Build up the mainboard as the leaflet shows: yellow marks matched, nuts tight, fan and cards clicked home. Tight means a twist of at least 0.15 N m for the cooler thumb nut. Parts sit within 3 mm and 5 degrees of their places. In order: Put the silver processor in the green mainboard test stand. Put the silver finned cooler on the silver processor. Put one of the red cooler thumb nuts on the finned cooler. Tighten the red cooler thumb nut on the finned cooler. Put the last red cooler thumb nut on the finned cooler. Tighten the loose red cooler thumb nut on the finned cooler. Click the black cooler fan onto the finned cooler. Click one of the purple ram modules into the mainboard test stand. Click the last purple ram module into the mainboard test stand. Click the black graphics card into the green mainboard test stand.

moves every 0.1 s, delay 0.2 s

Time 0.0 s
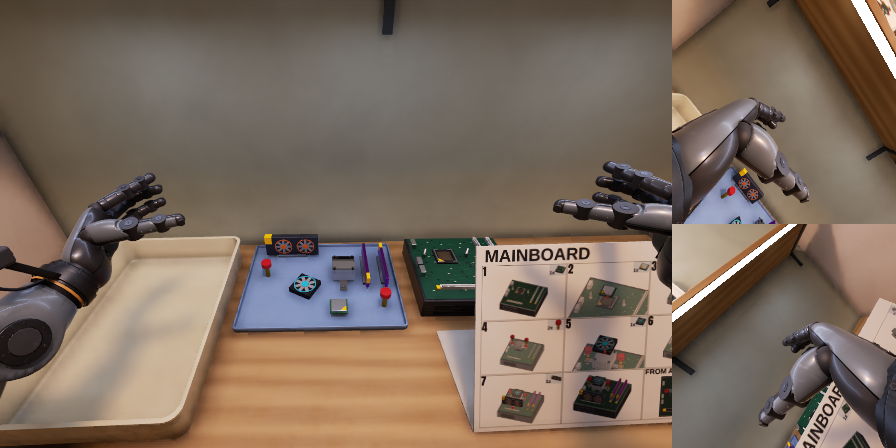C535 R582550339445504583583493556096t517487622i529606624m506607625r482607621e597620229 L436561348576488564565505424096t517513622i529394624m506393625r482393621e405620227 E504535

hold
E498510
E493533
E487557
E484567
E487555
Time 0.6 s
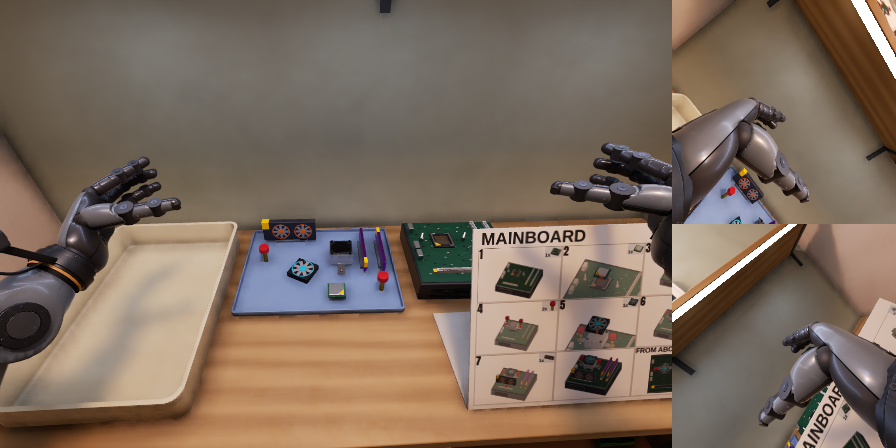C539 R580549340443504582582493557096t517487622i529606624m506607625r482607621e597618231 L434559347575488565566505425096t517513622i529394624m506393625r482393621e405618226 E503539

hold
hold
hold
hold
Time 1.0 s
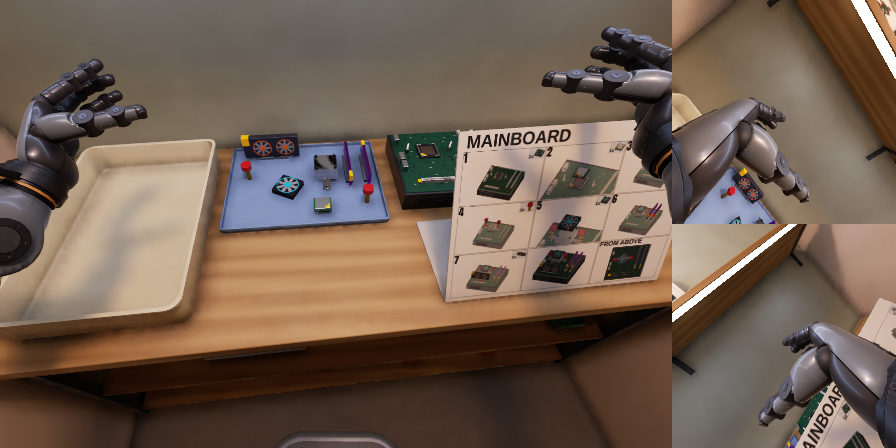C552 R574544346439504579579493561096t517487622i529606624m506607625r482607621e596614239 L428554346572488569570505428096t517513622i529394624m506393625r482393621e406613224 E500552

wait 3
Lm500502500
Lm500519499r501511502
Lm500544486r504542495
Li500501500m500555464r505563468
Lm500541458r504551450
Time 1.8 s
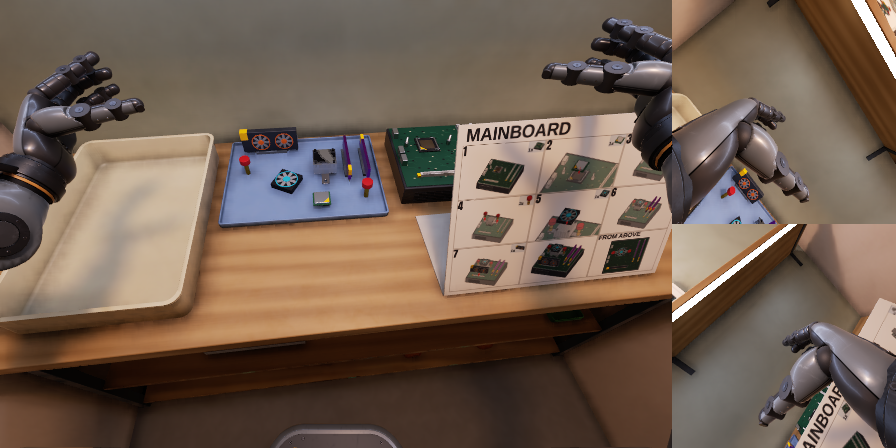C552 R574544347439504579579493561096t517487622i529606624m506607625r482607621e596613239 L428554346572488569570505428096t517513622i529394624m506399625r482396622e406613224 E500552

Lm500517470r501523457
Lm500504487
Lm500501494r500501493
Li500501501m500500495r500499495
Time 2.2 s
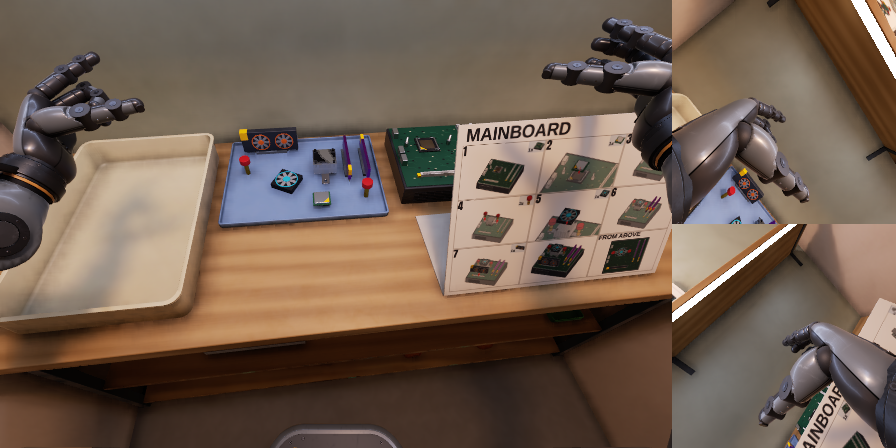C552 R574544347439504579579493561096t517487622i529606624m506607625r482607621e596613239 L428554346572488569570505428071t517513622i529395624m506456581r487461573e406613224 E500552

Lt500494502i499511502
L500500500501500501500t500489502i498516500
Lt500488501i499513498
L500500500501500501500t500489499i499510492
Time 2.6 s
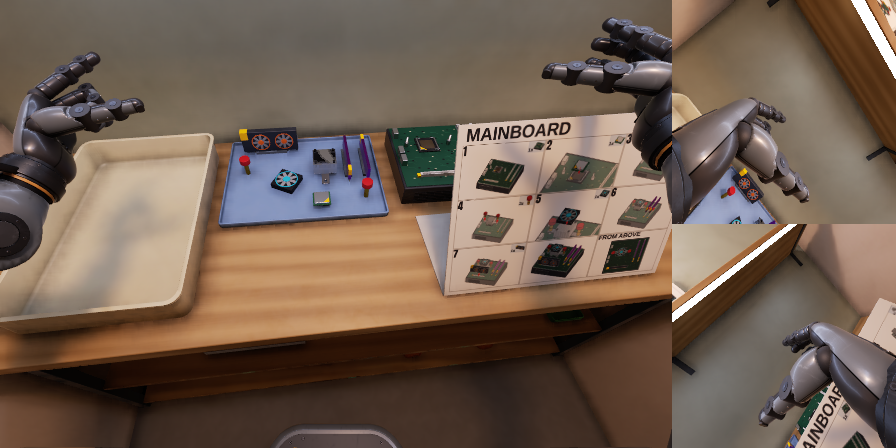C552 R574544347439504579579493561096t517487622i529606624m506607625r482607621e596613239 L428554346572488569570505428068t517512622i529398625m506456575r487460567e406613224 E500552

Lt500490494i499511486
Lt500488487i499510487
Lt500489485i500503493
Lt500494495i500500499
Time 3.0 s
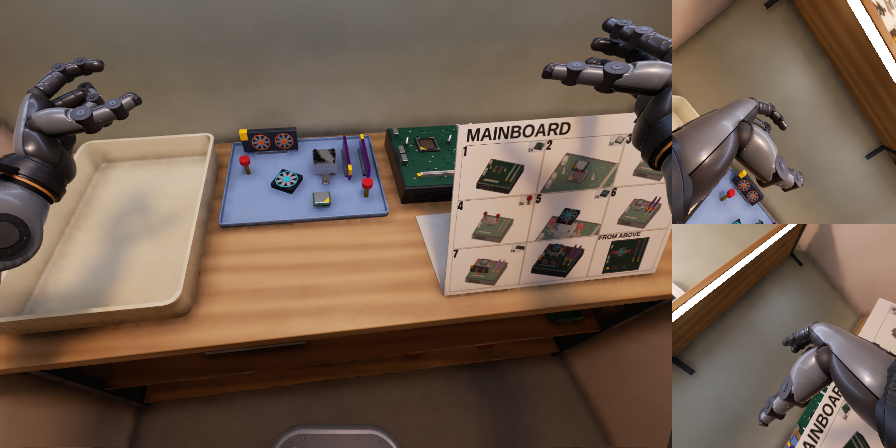C552 R574544347439504579579493561096t517487622i529606624m506607625r482607621e596613239 L428554346572488569570507429042t517496622i527418617m506456575r487460567e405613223 E500552

R500497500 L500497500t500493501i499508497m500501498r500500498
R500491500e500491500 L500491500t500499498i500501499m500501500r500499500e501492500
R500485500e499484498 L500485500t501494496i500505498m500500499r500500499e501484499
R500479499e500479500 L500479499t500502496i500496501m500500501r500500501e501480500
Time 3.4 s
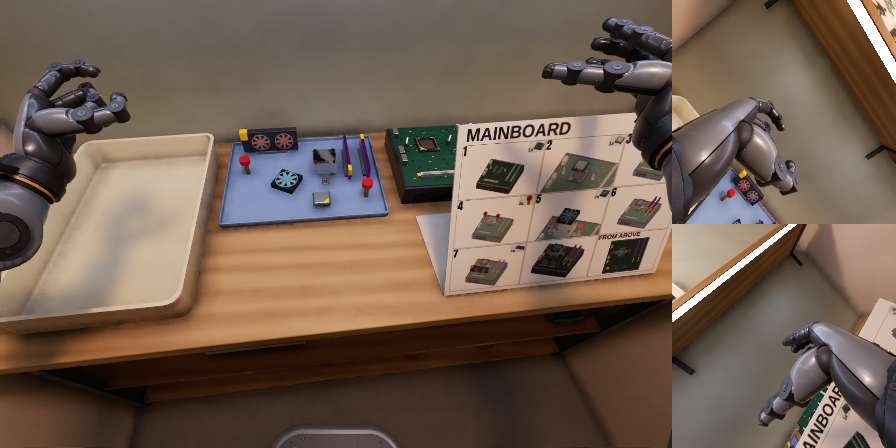C552 R574544347439504579579493561096t517487622i529606624m506607625r482607621e597613239 L428554346572489569570507429028t517485612i527424609m506456574r487460566e405613224 E500552

R500474499e502478505 L500474499e500480503
R500474500e502477504 L500474500e499479503
R500479501e501479500 L500478501e499479501
R500481500e500480499 L500480500e500480499
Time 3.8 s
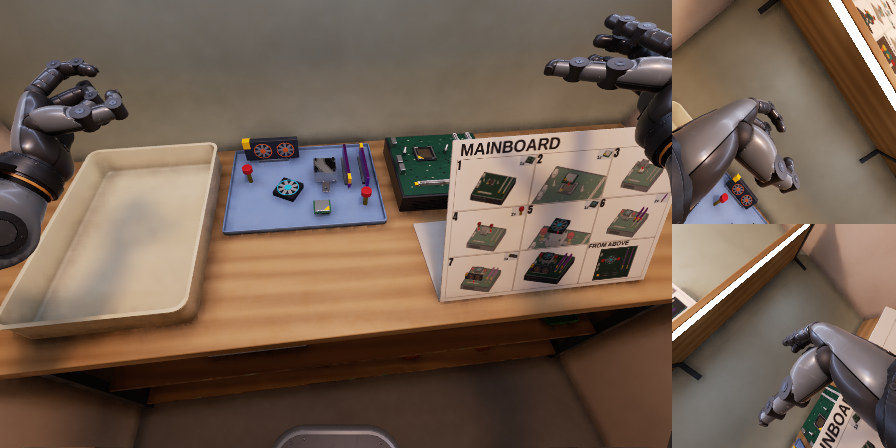C552 R574542347439504579579493561096t517487622i529606624m506607625r482607621e597613240 L428553346572488569570507429026t517483608i527424609m506456574r487460566e405613224 E500552

R500480499e500480499 L500480499e500480499
R500479499e500480501 L500479499e500480500
R500480500e500480500 L500480500e500480500
R500480501e500480500 L500480501e500480500
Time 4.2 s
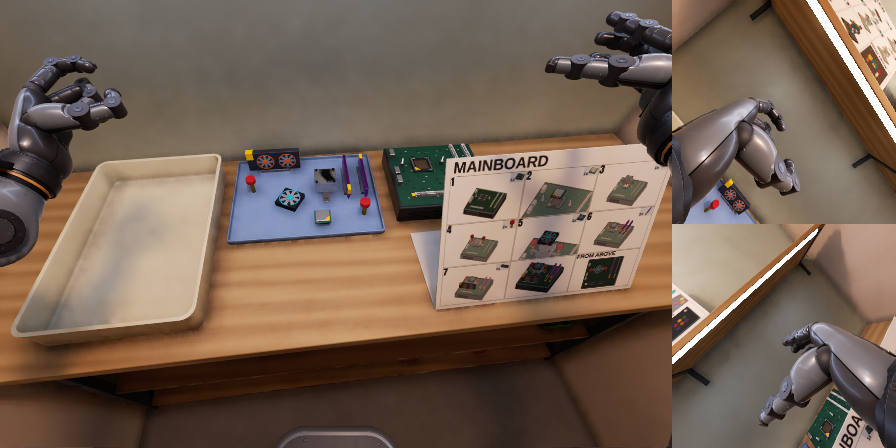C552 R574542347439504579579493561096t517487622i529606624m506607625r482607621e597613240 L428552346572489569570507429028t517485608i527423609m506456575r487460567e405613224 E500552

R500481501e499480499 L500481500e501480499
R500480500e499480499 L500480500e501480499
R500482499e499480497 L500482500e500479498
R500487499e497483494 L500487500e500480495
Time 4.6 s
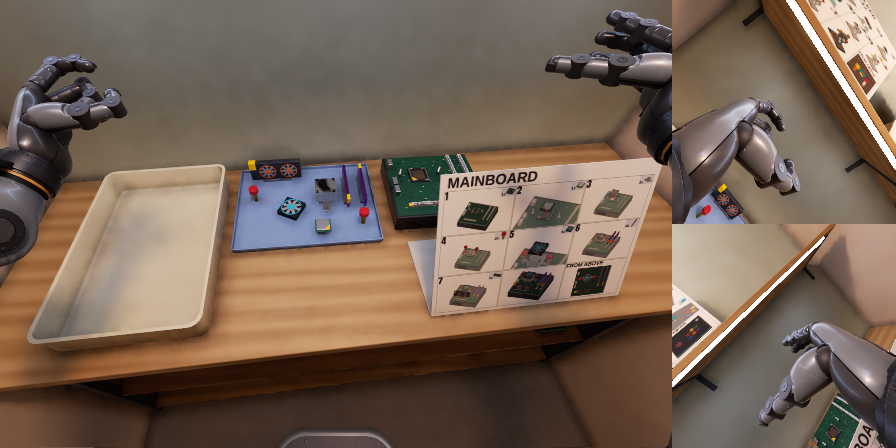C552 R574542347439504579579493561096t517487622i529606624m506607625r482607621e597613240 L428553346572489569570507429028t517485608i527423609m506456575r487460567e405613224 E500552

R500494500e497491495 L500494500e501489496
Le501497499
L500500500
hold
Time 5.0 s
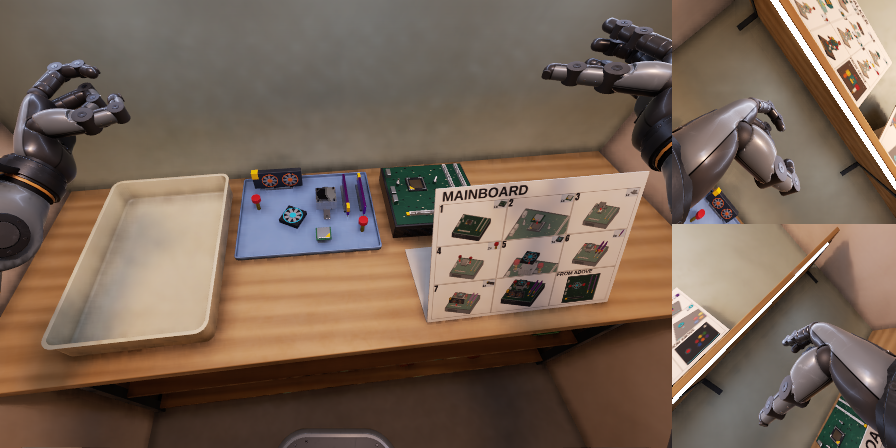C552 R574544347439504579579493561096t517487622i529606624m506607625r482607621e596614238 L428555346572488569570507429028t517485608i527423609m506456575r487460567e405613223 E500552

hold
hold
B500500497
B500500491
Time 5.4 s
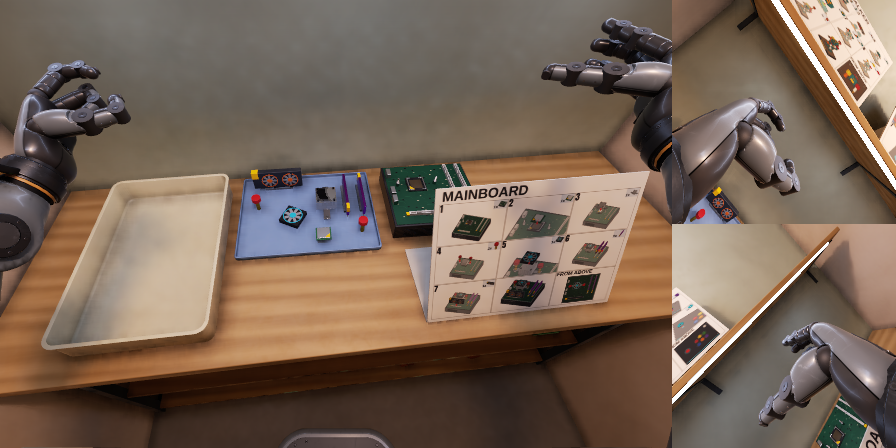C552 R574544347439504579579493561096t517487622i529606624m506607625r482607621e596614238 L428554346572489569570507429028t517485608i527423609m506456575r487460567e405613223 E500552

B500500483
B500500475
B500500469
R501500499 L501500500 B500500462
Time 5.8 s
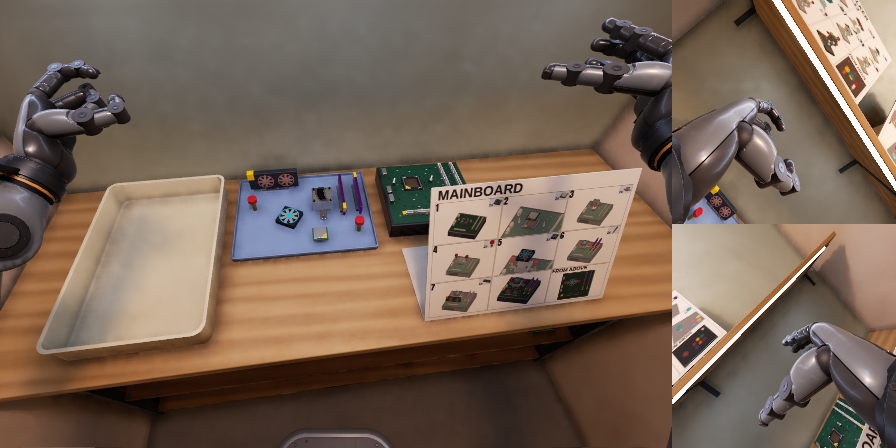C552 R574544347439504579579493561096t517487622i529606624m506607625r482607621e597614237 L428554346572488569570507429028t517485608i527423609m506456575r487460567e406613224 E500552

L501500501 B500500456
R501499499 B500500450
B500500444
R501500500 B500500439
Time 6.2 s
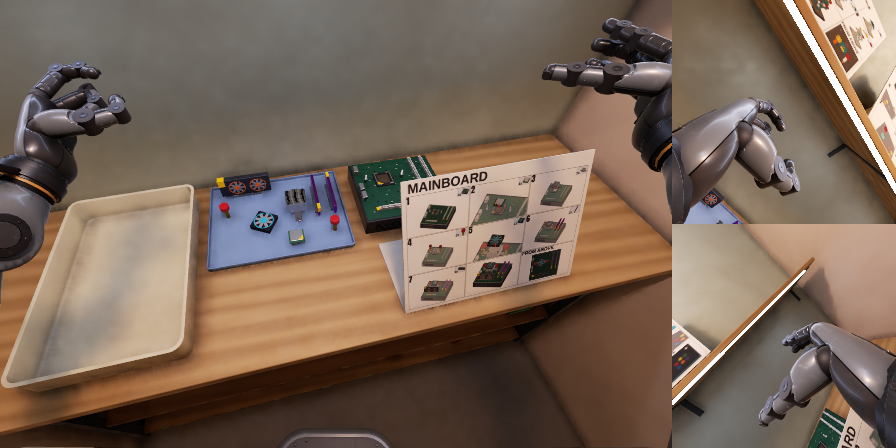C552 R574544347439504579579493561096t517487622i529606624m506607625r482607621e596614238 L428554346572489569570507428028t517485608i527423609m506456575r487460567e406613223 E500552

B500500434
L501499500 B500500430
B500500426
B500500423
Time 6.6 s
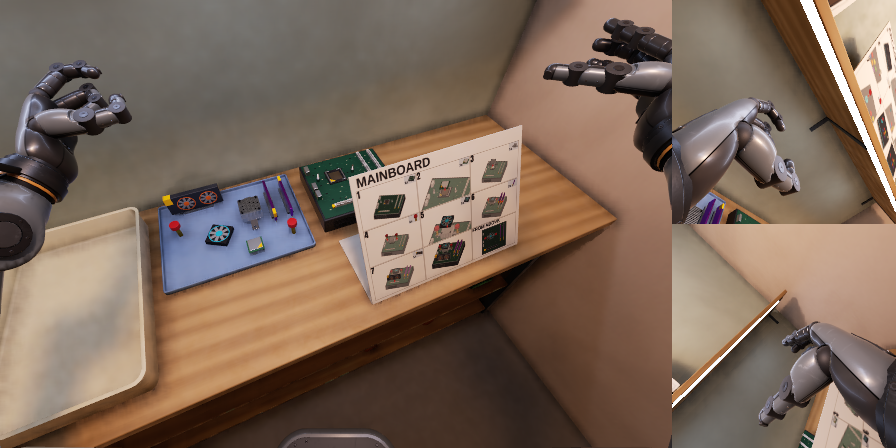C552 R575544346439504579579493561096t517487622i529606624m506607625r482607621e596613238 L428554346572489569570507428028t517485608i527423609m506456575r487460567e405613223 E500552

R501500499 B500500420
L501500499 B500500418
B500500416
B500500415
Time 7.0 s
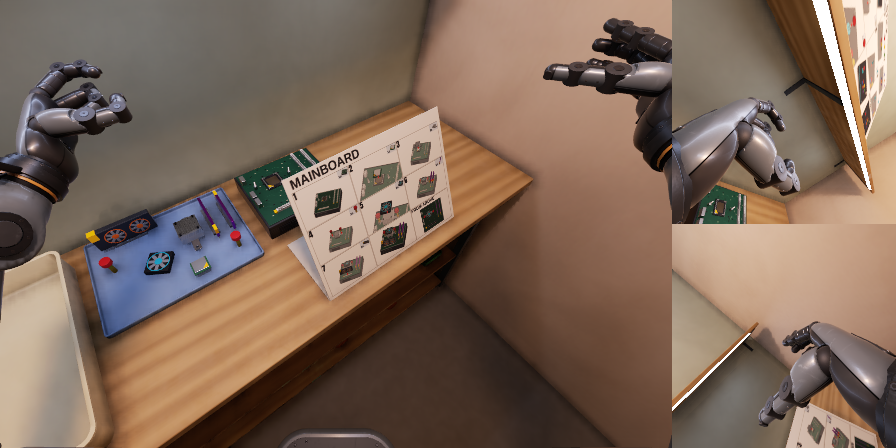C552 R575544346439504579579493561096t517487622i529606624m506607625r482607621e596613238 L428554346572489569570507428028t517485608i527423609m506456575r487460567e406613224 E500552

B500500415
B500500416
B500500418
B500500420
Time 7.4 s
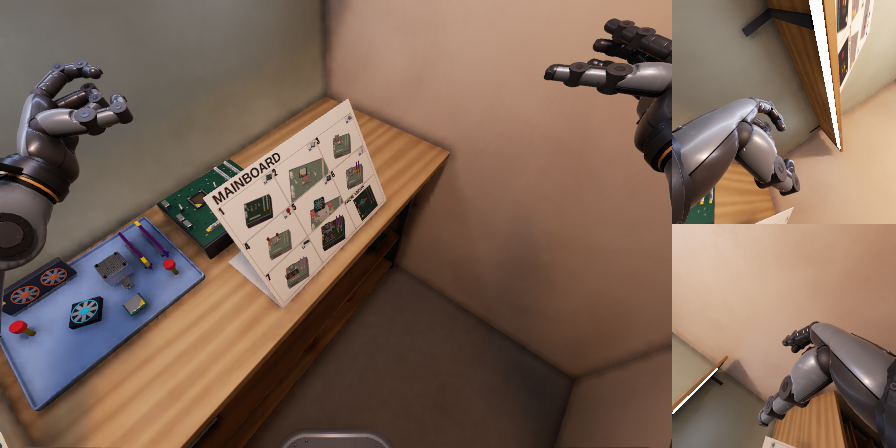C552 R575544346439504579579493561096t517487622i529606624m506607625r482607621e596613238 L428554346572489569570507428028t517485608i527423609m506456575r487460567e406613223 E500552

B500500422
B500500425
B500500429
B500500434
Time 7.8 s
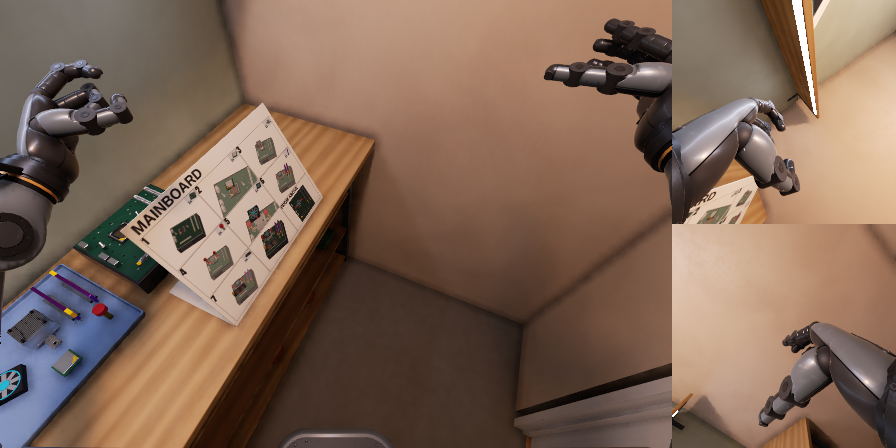C552 R575544346439504579579493561096t517487622i529606624m506607625r482607621e596613238 L428554346572489569570507428028t517485608i527423609m506456575r487460567e406613224 E500552

R499500500 B500500439
L499500500 B500500444
R499499500 B500500450
L499500499 B500500456
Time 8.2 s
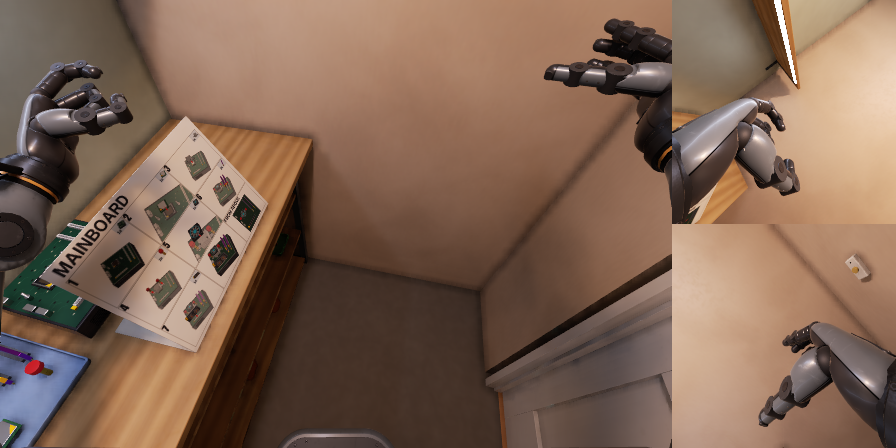C552 R575544346439504579579493561096t517487622i529606623m506607625r482607621e596613238 L428554346572489569570507429028t517485608i527423609m506456575r487460567e406613224 E500552

B500500463
R499500500 B500500469
L499500500 B500500476
B500500484
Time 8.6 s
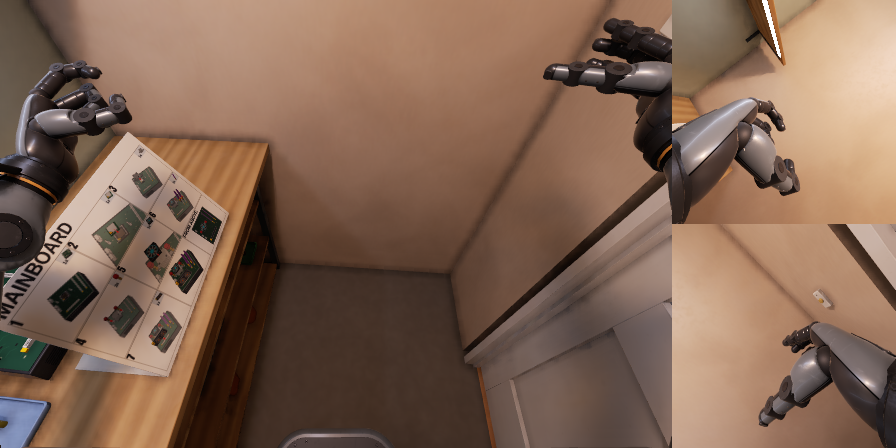C552 R575544346439504579579493561096t517487622i529606623m506607625r482607621e597613237 L428554346572489569570507429028t517485608i527423609m506456575r487460567e406613224 E500552

R499500501 L498500499 B500500491
hold
hold
hold
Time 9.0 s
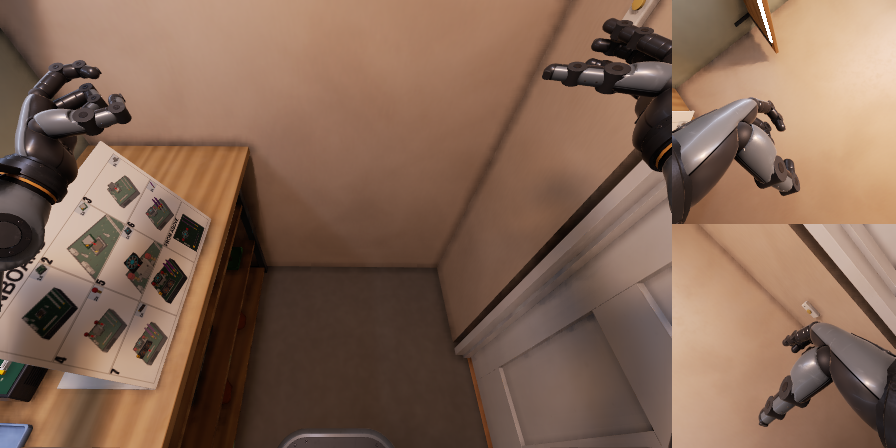C552 R574544347439504579579493561096t517487622i529606623m506607625r482607621e596613238 L428554346572489569570507429028t517485608i527423609m506456575r487460567e405613223 E500552

hold
E504500
E521499
E548498
E580497
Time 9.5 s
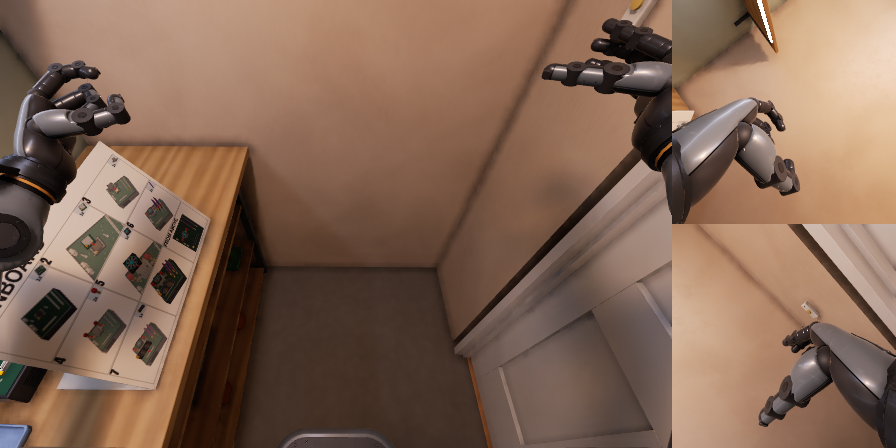C552 R575544346439504579579493561096t517487622i529606623m506607625r482607621e596614238 L428554346572489568569507428028t517485608i527423609m506456575r487460567e405613223 E500552

E610496
E634495
E649494
E654494
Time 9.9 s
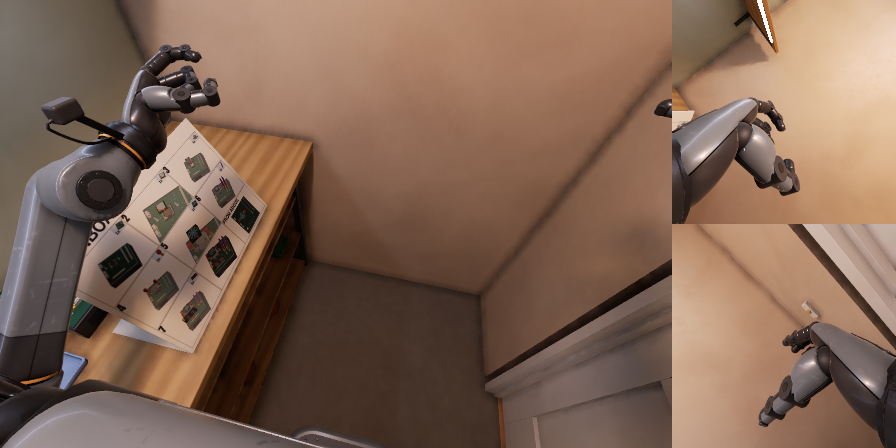C552 R605544320464504593593493536096t517487622i529606623m506607625r482607621e595614210 L464555362589489545546507411028t517485608i527423609m506456575r487460567e407613251 E517551

E649494
R500500499 E634495
E610496
E580497
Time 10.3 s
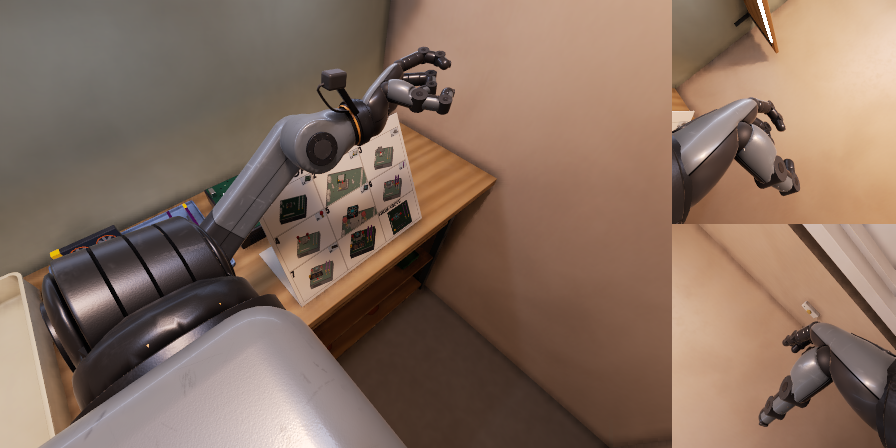C550 R638545238529504596596493472096t517487622i529606623m506607625r482607621e563614157 L552555356598489482482507402028t517485608i527423609m506456575r487460567e439614303 E554550

hold
hold
hold
hold
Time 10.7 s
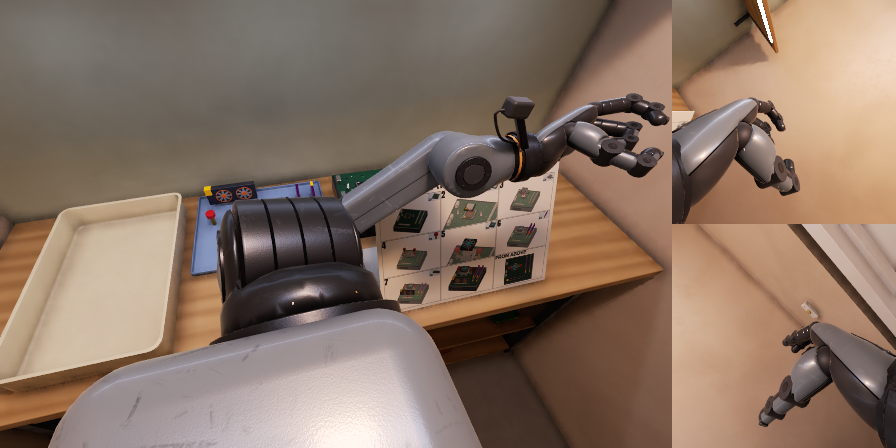C549 R629545181565504576576493436096t517487622i529606623m506607625r482607621e528615137 L598555325582489444444507417028t517485608i527423609m506456575r487460567e474614321 E578549

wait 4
L500499500499500500500
L499497501496501499500
L497495504492501498500e497498501
L494492506487502497500e495497502
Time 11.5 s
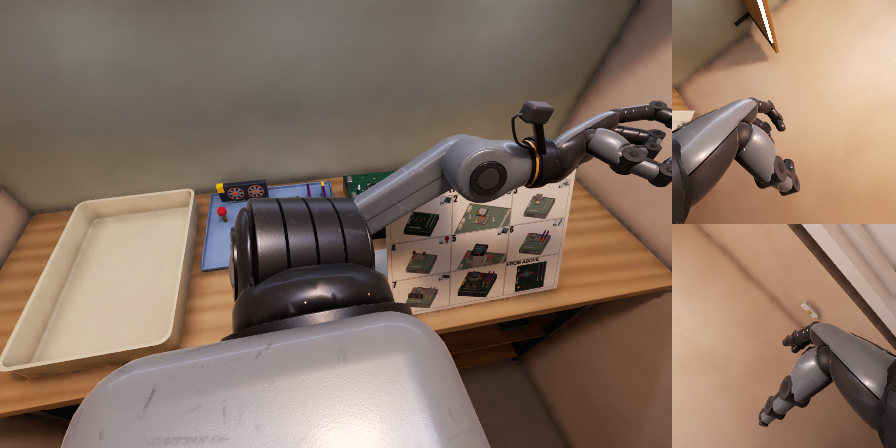C549 R629545179566504575575493435096t517487622i529606623m506607625r482607621e527615137 L600555323581488443443507418028t517485608i527423609m506456575r487460567e475614321 E579549

L492490508483503495500e494498501
L491488512479503494500e494498501
L490486515475504494500e493497501
L488485519471505493500e492496501
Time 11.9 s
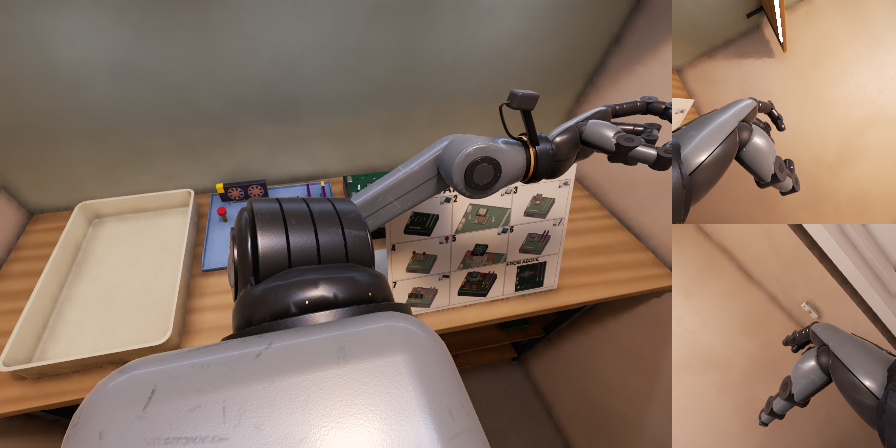C549 R629545180566504575575493435096t517487622i529606623m506607625r482607621e527615137 L597552326579474444441494420028t517485608i527423609m506456575r487460567e473614322 E579549

L486484523468505491500e491495502
L484484527464505490500e490495502
L482485532460506489500e489495501
L480487537457507488500e489494501
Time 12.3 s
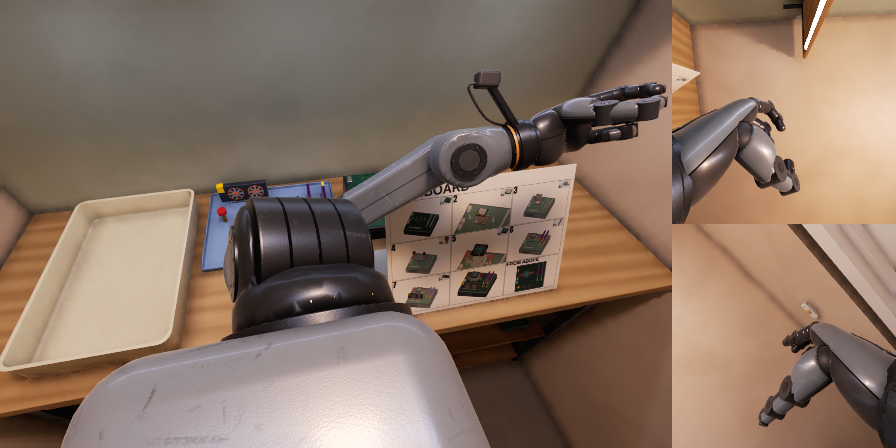C549 R629545179566504575575493435096t517487622i529606623m506607625r482607621e527615137 L592544334571444457434469432028t517485608i527423609m506456575r487460567e470612323 E579549

L478491542455508487500e488494501
L477495546452508485500e488493501
L477499550450508483500e487492502
L476504551448507481500e487491502
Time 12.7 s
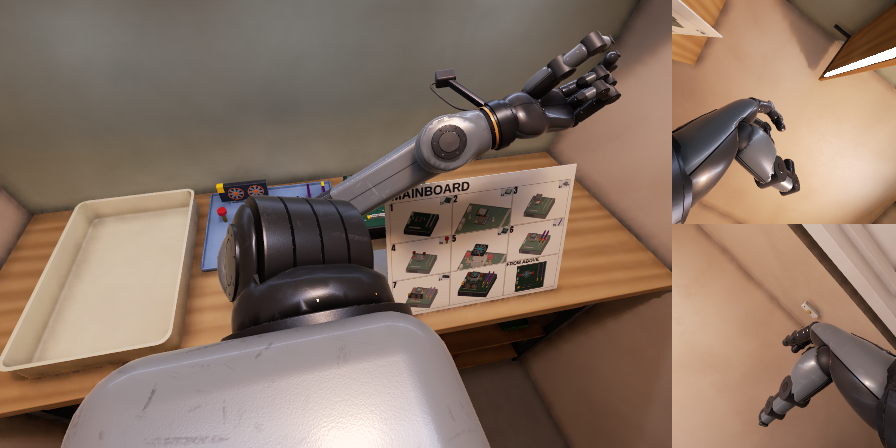C549 R629545180566504575575493435096t517487622i529606623m506607625r482607621e527615137 L582537352555417497420448468028t517485608i527423609m506456575r487460567e465609323 E579549

L475511553447507479500e487490502
L474517552446506477500e487490501
L473521552444506474500e486489502
L474526548444505473500e486488502
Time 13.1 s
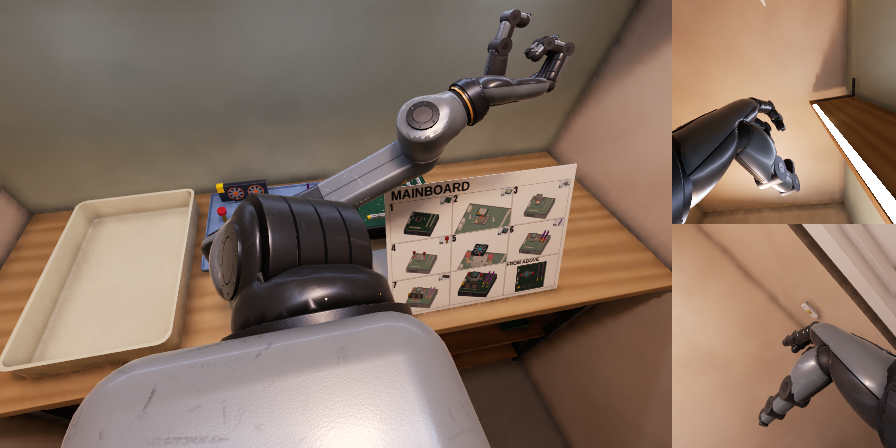C549 R629545179566504575575493435096t517487622i529606623m506607625r482607621e527615137 L571539376536425555407466513028t517485608i527423609m506456575r487460567e459605324 E579549

L474530544445503472500e487488502
L475533540446500470500e487488502
L476535535448497469500e488487502
L476536530449495468500e488487502
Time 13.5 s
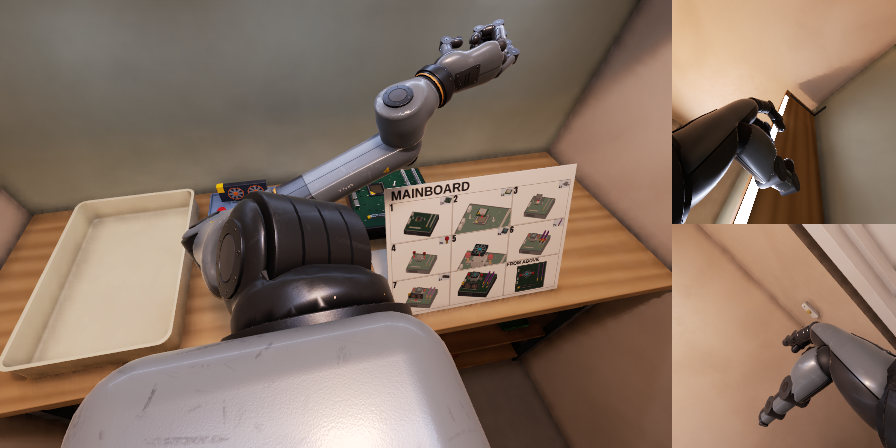C549 R629545179566504575575493435096t517487622i529606623m506607625r482607621e527615137 L559552399521481596407525526028t517485608i527423609m506456575r487460567e453600324 E579549

L476536525451493468500e488487502
L477535521453490468500e489487502
L478534517455488468500e490487501
L479532514458485470500e491487502
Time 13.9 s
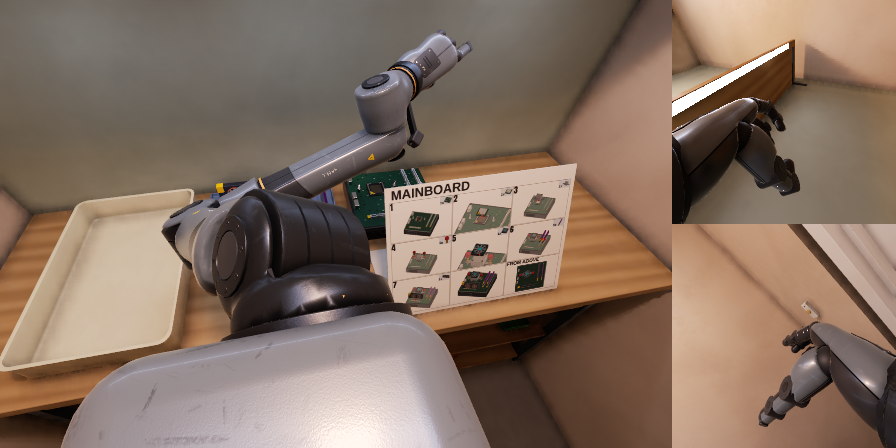C549 R629545179566504575575493435096t517487622i529606624m506607625r482607621e527615137 L548570413522545586431570481028t517485608i527423609m506456575r487460567e448595325 E579549

L480530510461483472500e491487502
L480528507464482473500e492487501
L481526506467481475500e492488501
R500500500 L481525504469480478500e494489502
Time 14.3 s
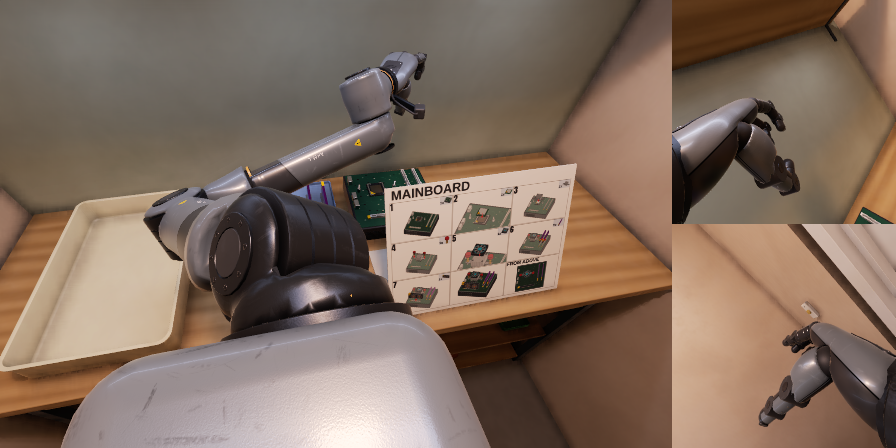C549 R629545179566504575575493435096t517487622i529606623m506607625r482607621e527615137 L539585418537577551475561425028t517485608i527423609m506456575r487460567e444589326 E579549

L482523502472480481500e494489502
L484520500475481483500e495489502
L486518499477482486500e496490502
L487515498480483488500e497492502
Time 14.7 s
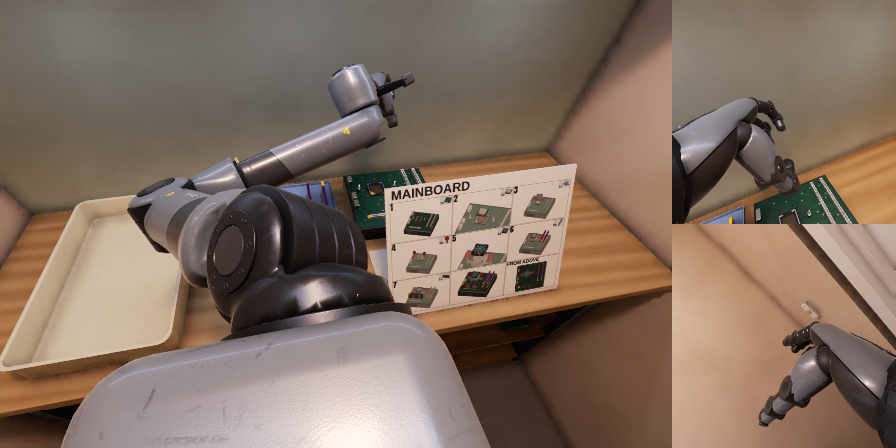C549 R629545180566504575575493435096t517487622i529606623m506607625r482607621e527615137 L531597419554580527517521404028t517485608i527423609m506456575r487460567e441585326 E579549

L488513498483484490500e497493501
L489512497486486492500e497493501
L492510497489489494500e498494501
L494507498491492496500e499496501
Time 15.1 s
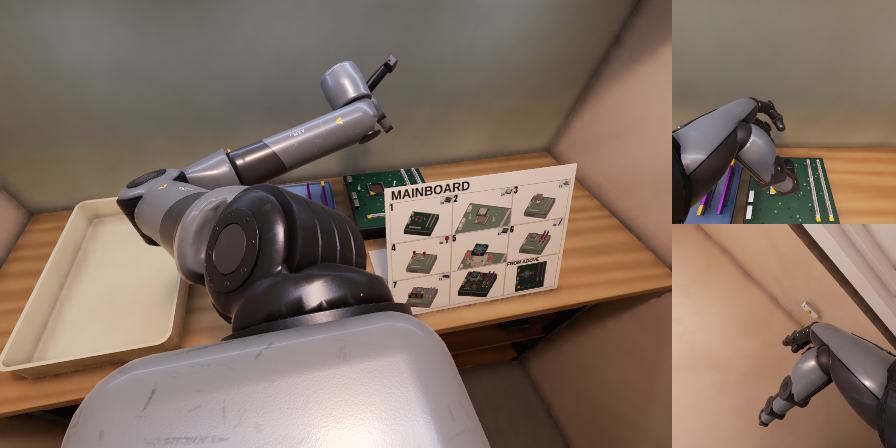C549 R629545180566504575575493435096t517487622i529606623m506607625r482607621e527615137 L526604418564575518542485411028t517485608i527423609m506456575r487460567e439581326 E579549

L495504499494494497500e499497501
L497503499497496499500e499497501
hold
L500500500499500500500
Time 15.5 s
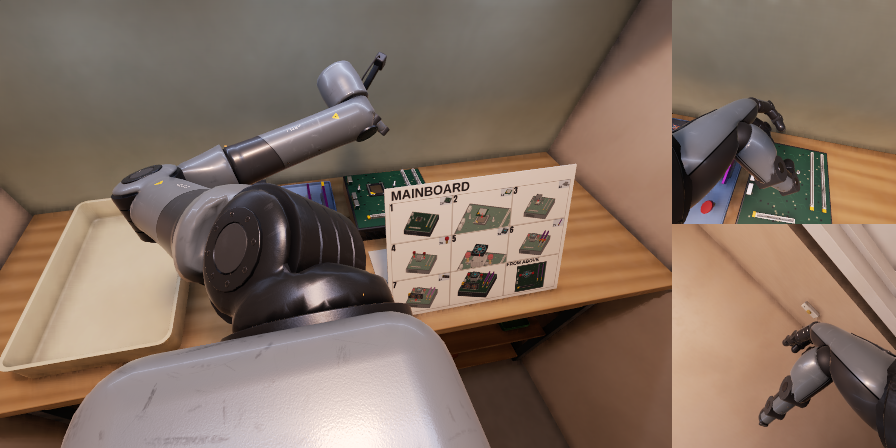C549 R629545180566504575575493435096t517487622i529606623m506607625r482607621e527615137 L523607417567572517552470420028t517485608i527423609m506456575r487460567e438579326 E579549

hold
hold
L495503496499498502500e501509496
L489507492498494503500e502516492
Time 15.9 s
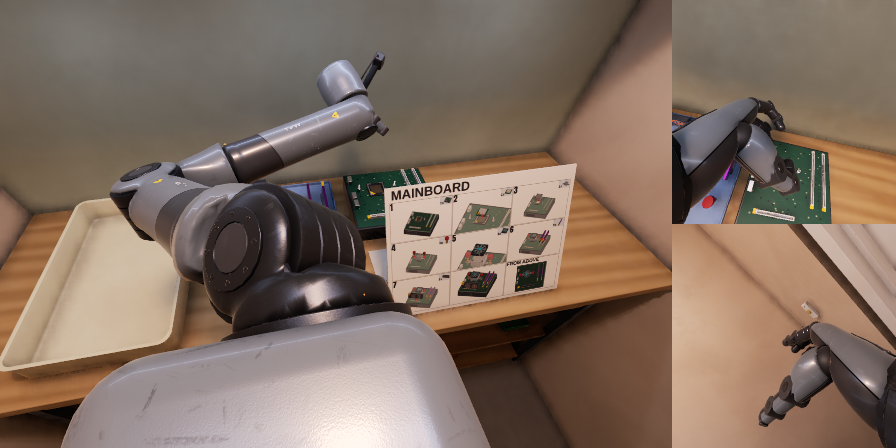C549 R629545180566504575575493435096t517487622i529606623m506607625r482607621e527615137 L523607417567572517553468422028t517485608i527423609m506456575r487460567e438579327 E579549

L484512487496491505500e500512491
L479517483494488507500e500513489
L473523480492485508500e501516488
L470526477490483509500
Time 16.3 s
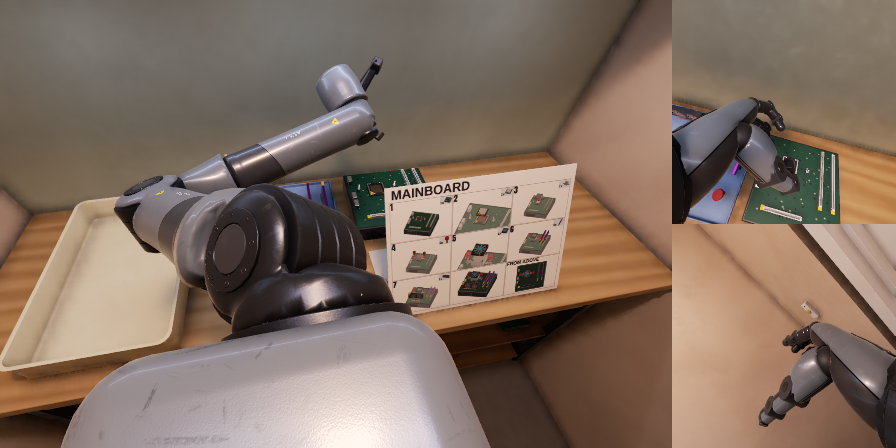C549 R629545180566504575575493435096t517487622i529606623m506607625r482607621e527614137 L518610414562576519561468427028t517485608i527423609m506456575r487460567e438583324 E579549

L466529474489481511500
L463531472488479512500
L462532472488479512500e497501492
L462532472488479512500e497501493
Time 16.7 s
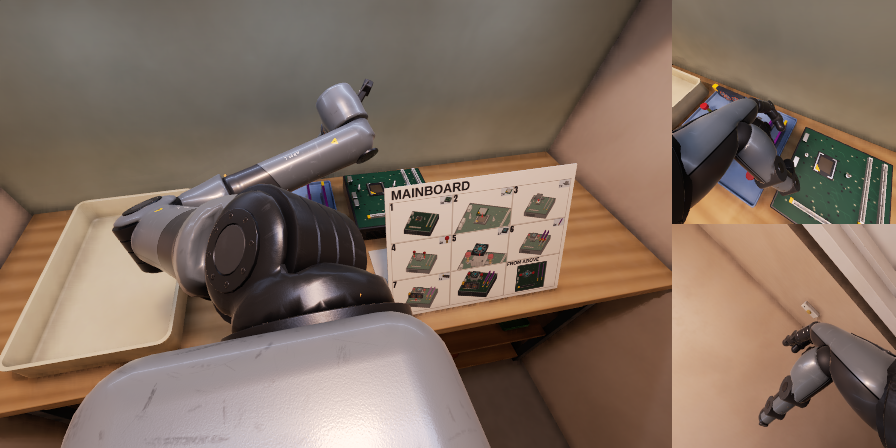C549 R629545180566504575575493435096t517487622i529606623m506607625r482607621e527614137 L505622404546586522581469450028t517485608i527423609m506456575r487460567e437588318 E579549

L461532472487478512500e499504494
L462532472487478512500e501507494
L465531474488480511500e502508494
L467529477489482510500e503508495
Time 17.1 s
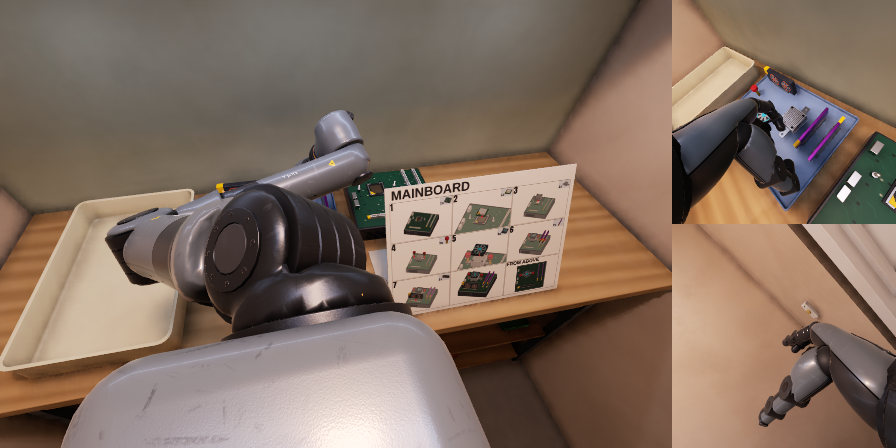C549 R629545180566504575575493435096t517487622i529606623m506607625r482607621e527615137 L487636391524596517596479484028t517485608i527423609m506456575r487460567e436590315 E579549

L472524480491484509500e503506497
L477519484493487508500e499496502
L484514489494491505500e496490506
L489509493496494503500e497492505
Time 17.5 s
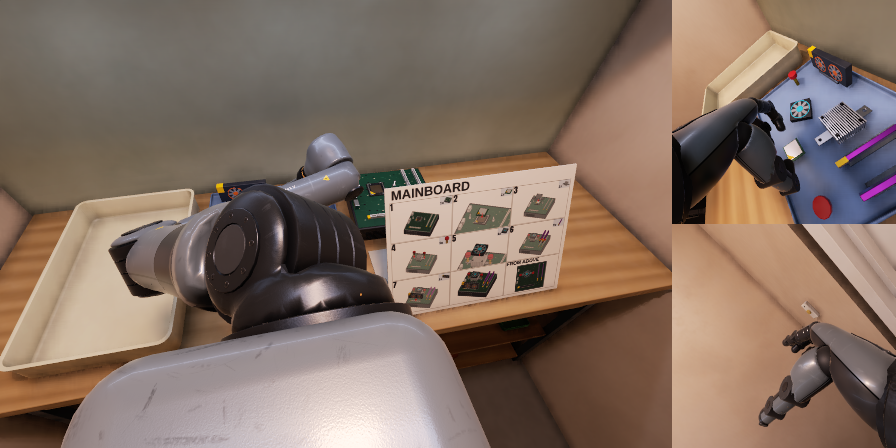C549 R629545180566504575575493435096t517487622i529606623m506607625r482607621e527615137 L472648381506600506599493513028t517485608i527423609m506456575r487460567e437593312 E579549

L494504496498497502500e498496502
hold
hold
hold
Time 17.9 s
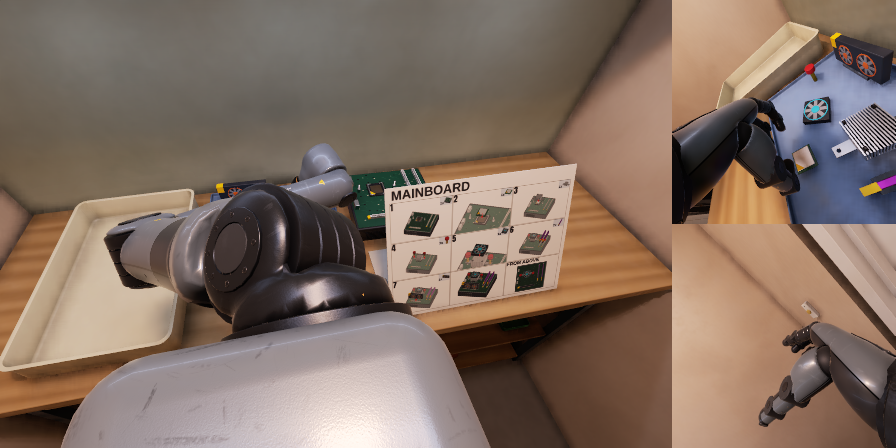C549 R629545180566504575575493435096t517487622i529606623m506607625r482607621e527615137 L467653377500600501597500524028t517485608i527423609m506456575r487460567e436590313 E579549

L501503501500499500500
L502507501500498500500
L503511501500497500500
L504514501500497500500
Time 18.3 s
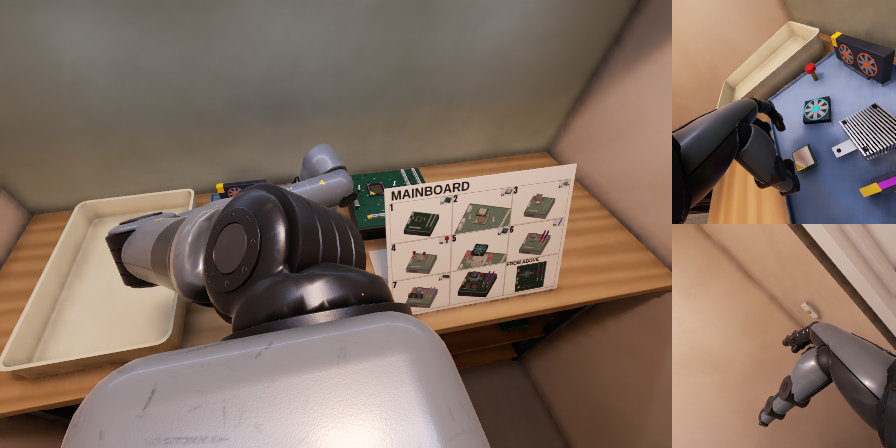C549 R629545180566504575575493435096t517487622i529606623m506607625r482607621e527615137 L467654377500600500597500525028t517485608i527423609m506456575r487460567e436591314 E579549

L503515501500497499500
L501514501
L500514501
L500515500
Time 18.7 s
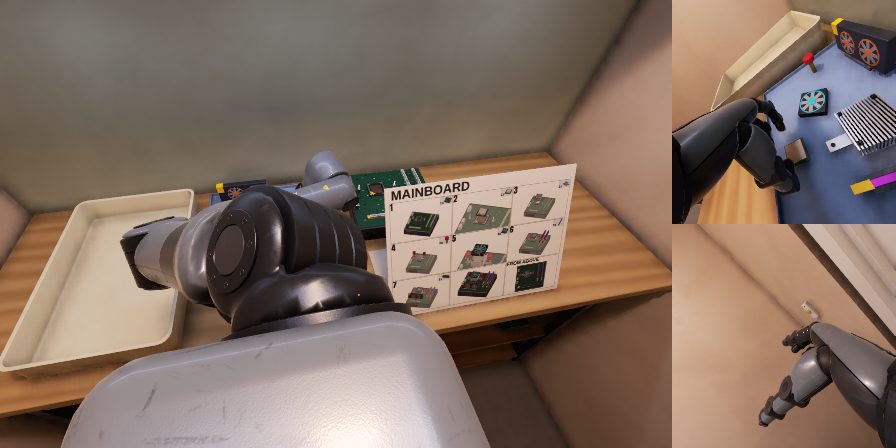C549 R629545180566504575575493435096t517487622i529606623m506607625r482607621e527615137 L468660377501600500596499529028t517485608i527423609m506456575r487460567e439594315 E579549

L500513500
L501510500
L500507500
L500505500t500497500i500503500
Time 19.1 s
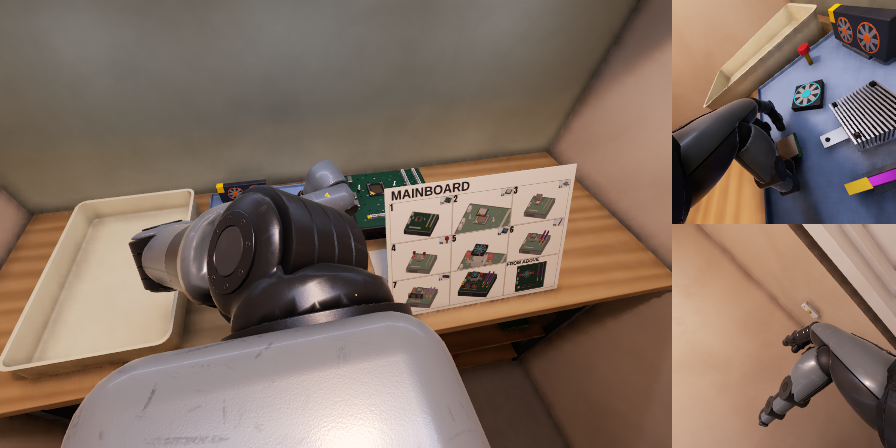C549 R629545180566504575575493435096t517487622i529606623m506607625r482607621e527615137 L469666377501600500596499529028t517485608i527423609m506456575r487460567e441595315 E579549

L500503500t500495500i500505500
Li500505500
Lt500496500i500505500
Li500505500
